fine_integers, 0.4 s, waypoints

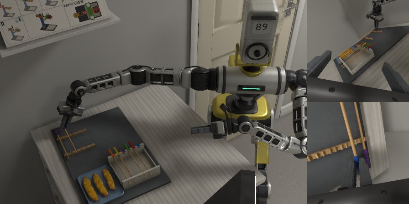R 201 -855 57, 27 -41 -87, 48 -73 49, 8. L 316 -245 166, 10 -99 -11, -77 -1 -64, 110. Base. Camera 1476 -255 1258, -77 -10 -63, -10 99 -4
20053,-85544,5700,25330,7546,1968,814,31557,-24537,16582,9534,-17959,16795,11000,0,0,0

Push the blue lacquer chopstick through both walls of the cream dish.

16372,-70296,7545,28207,8499,825,16,31558,-24525,16586,9537,-17962,16796,11000,7,4,5
